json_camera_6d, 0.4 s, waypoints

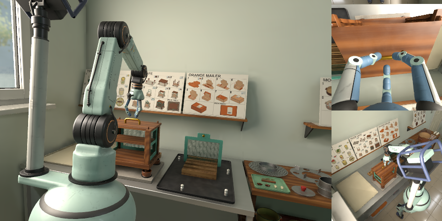R -184 23 1162, -14 98 16, -67 -21 71, 30, tips 0 -23 147, 20 11 146, -20 12 146. Base. Camera 533, 5 -99 -14
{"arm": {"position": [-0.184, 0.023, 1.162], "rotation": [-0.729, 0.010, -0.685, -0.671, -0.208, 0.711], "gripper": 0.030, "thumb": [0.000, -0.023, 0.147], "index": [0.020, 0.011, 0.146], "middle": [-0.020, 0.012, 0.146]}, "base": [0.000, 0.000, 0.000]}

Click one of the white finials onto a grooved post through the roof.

{"arm": {"position": [-0.043, 0.036, 1.097], "rotation": [-0.899, -0.040, -0.436, -0.422, -0.185, 0.887], "gripper": 0.028, "thumb": [0.000, -0.022, 0.147], "index": [0.019, 0.011, 0.147], "middle": [-0.020, 0.012, 0.147]}, "base": [0.000, 0.000, 0.000]}
